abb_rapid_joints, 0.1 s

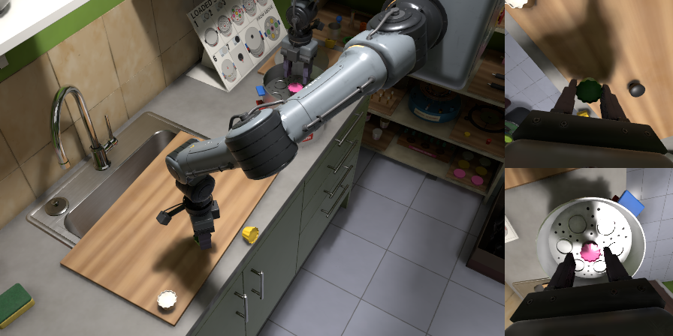R joints 94 13 -116 108 -65 -4 93, 381 -34 201, 0 1 -100, -100 0 0, 53. L joints 74 77 -117 93 -48 -6 -26, 339 523 76, 0 1 -100, 76 -66 0, 44. Torso joints 666. Base. Camera -163 1062 1138, 36 -56 -74, -85 -53 -1
T_ROB_R: MoveAbsJ [94.1,13.1,-115.8,107.9,-64.5,-3.7,92.8], vmax, fine, tool0;
T_ROB_R: g_MoveTo 53.0;
T_ROB_L: MoveAbsJ [74.2,76.6,-117.4,92.8,-47.5,-5.8,-26.0], vmax, fine, tool0;
T_ROB_L: g_MoveTo 44.2;
Set_torso [666.0];
Set_base [0.0,0.0,0.0];

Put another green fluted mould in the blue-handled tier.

T_ROB_R: MoveAbsJ [97.7,21.1,-115.3,113.1,-64.6,-1.7,89.5], vmax, fine, tool0;
T_ROB_L: MoveAbsJ [78.9,75.3,-117.4,102.1,-53.1,-10.5,-15.6], vmax, fine, tool0;
T_ROB_L: g_MoveTo 34.6;
Set_base [-0.1,0.0,0.0];
